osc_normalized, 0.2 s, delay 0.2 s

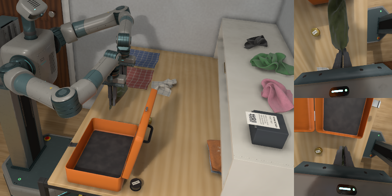R 537 -129 177, 0 0 -100, -100 0 0, 8. L 539 76 183, 0 0 -100, -100 1 0, 5. Base. Camera 874 -1308 1068, -11 81 -57, 98 18 6

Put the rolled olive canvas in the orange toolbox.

[0.000, -0.003, -0.001, 0.000, 0.000, 0.000, 0.90, 0.000, -0.003, 0.000, 0.000, 0.000, 0.000, 1.00, 0.000, -0.021, 0.000]
